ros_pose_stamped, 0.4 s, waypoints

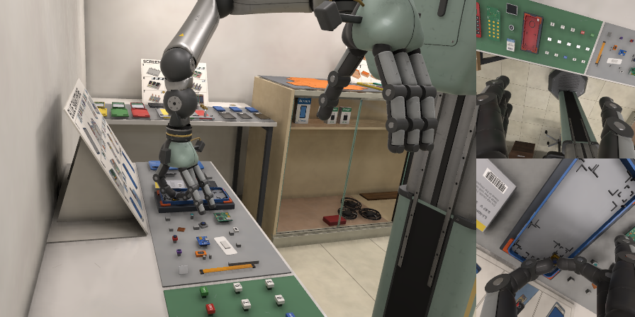R 479 -286 889, 1 2 -100, -59 81 1, 4, tips 0 -12 129, 23 88 140, 0 9 131, -23 88 140. L 408 197 1191, 0 0 -100, 0 -100 0, 126, tips 0 76 145, 23 -74 147, 0 -74 147, -23 -74 147. Base. Camera 769 556 1282, -45 -84 -30, -89 44 9
right_pose: {position: {x: 0.4788, y: -0.2865, z: 0.8885}, orientation: {x: -0.312, y: 0.950, z: 0.009, w: 0.009}}
right_gripper: {position: 0.0037}
right_thumb: {thumb_x: 0.0000, thumb_y: -0.0122, thumb_z: 0.1294}
right_index: {index_x: 0.0230, index_y: 0.0880, index_z: 0.1405}
right_middle: {middle_x: 0.0000, middle_y: 0.0092, middle_z: 0.1308}
right_ring: {ring_x: -0.0230, ring_y: 0.0879, ring_z: 0.1405}
left_pose: {position: {x: 0.4084, y: 0.1972, z: 1.1906}, orientation: {x: -1.000, y: 0.000, z: 0.001, w: 0.001}}
left_gripper: {position: 0.1261}
left_thumb: {thumb_x: 0.0000, thumb_y: 0.0757, thumb_z: 0.1449}
left_index: {index_x: 0.0230, index_y: -0.0741, index_z: 0.1465}
left_middle: {middle_x: 0.0000, middle_y: -0.0741, middle_z: 0.1465}
left_ring: {ring_x: -0.0230, ring_y: -0.0741, ring_z: 0.1465}
base: {forward: 0.0000, left: 0.0000, turn_left: 0.000}

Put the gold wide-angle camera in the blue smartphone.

right_pose: {position: {x: 0.4789, y: -0.2862, z: 0.8880}, orientation: {x: -0.312, y: 0.950, z: 0.009, w: 0.009}}
right_gripper: {position: 0.0080}
right_thumb: {thumb_x: 0.0000, thumb_y: -0.0143, thumb_z: 0.1293}
right_index: {index_x: 0.0230, index_y: 0.0876, index_z: 0.1407}
right_middle: {middle_x: 0.0000, middle_y: 0.0114, middle_z: 0.1306}
right_ring: {ring_x: -0.0230, ring_y: 0.0876, ring_z: 0.1407}
left_pose: {position: {x: 0.4085, y: 0.1974, z: 1.1905}, orientation: {x: -1.000, y: 0.000, z: 0.001, w: 0.001}}
